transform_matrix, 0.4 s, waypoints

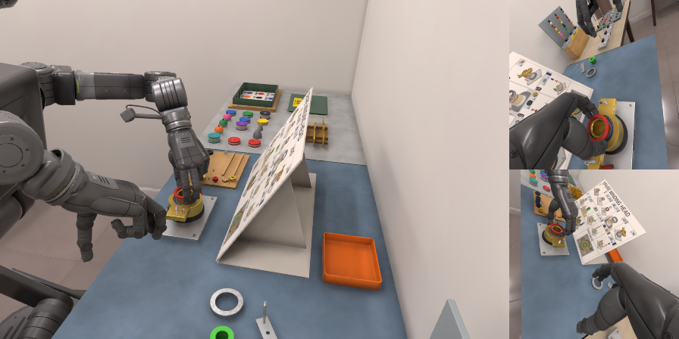R 430 -288 162, 0 0 -100, 82 57 0, 87, tips 15 -4 124, 24 98 126, 6 98 126, -10 40 66, -21 39 60. L 478 -19 81, 0 0 -100, -50 87 0, 48, tips 16 -14 124, 24 -77 126, 6 -77 125, -10 -43 56, -22 -42 51. Base. Camera 619 -703 533, 2 87 -50, 100 -1 3
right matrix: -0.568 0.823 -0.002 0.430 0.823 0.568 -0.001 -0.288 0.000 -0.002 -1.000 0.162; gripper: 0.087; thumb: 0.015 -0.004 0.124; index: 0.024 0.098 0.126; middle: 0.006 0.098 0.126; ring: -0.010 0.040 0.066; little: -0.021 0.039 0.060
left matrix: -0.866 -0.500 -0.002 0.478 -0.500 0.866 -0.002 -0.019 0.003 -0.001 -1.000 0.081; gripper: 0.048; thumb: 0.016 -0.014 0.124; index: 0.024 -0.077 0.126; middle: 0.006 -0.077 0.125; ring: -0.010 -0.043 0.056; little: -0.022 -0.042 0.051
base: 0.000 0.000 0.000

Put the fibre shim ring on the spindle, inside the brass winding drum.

right matrix: -0.568 0.823 -0.002 0.430 0.823 0.568 -0.002 -0.289 -0.001 -0.003 -1.000 0.162; thumb: 0.015 -0.005 0.124; ring: -0.010 0.041 0.066; little: -0.022 0.039 0.059
left matrix: -0.866 -0.500 -0.002 0.477 -0.500 0.866 -0.002 -0.019 0.002 -0.001 -1.000 0.073; gripper: 0.034; thumb: 0.015 -0.023 0.123; index: 0.023 -0.072 0.125; middle: 0.006 -0.072 0.125; little: -0.021 -0.041 0.051
